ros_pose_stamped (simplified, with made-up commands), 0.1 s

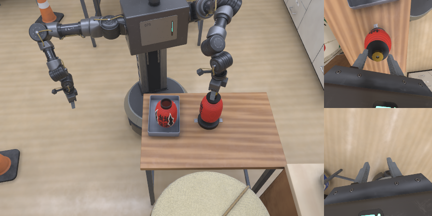R 161 -607 610, 3 -14 -99, -97 -25 0, 50. L 610 146 987, 0 0 -100, -77 64 0, 56. Base. Camera 1347 -316 2032, -56 15 -81, 28 96 -1
right_pose: {position: {x: 0.1615, y: -0.6067, z: 0.6096}, orientation: {x: 0.787, y: -0.613, z: 0.056, w: 0.045}}
right_gripper: {position: 0.0503}
left_pose: {position: {x: 0.6098, y: 0.1458, z: 0.9871}, orientation: {x: -0.425, y: 0.905, z: 0.001, w: 0.001}}
left_gripper: {position: 0.0560}
base: {forward: 0.0000, left: 0.0000, turn_left: 0.000}

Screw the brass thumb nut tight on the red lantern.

right_pose: {position: {x: 0.1613, y: -0.6067, z: 0.6096}, orientation: {x: 0.787, y: -0.613, z: 0.056, w: 0.045}}
left_pose: {position: {x: 0.6088, y: 0.1455, z: 1.0120}, orientation: {x: -0.429, y: 0.903, z: -0.001, w: 0.005}}
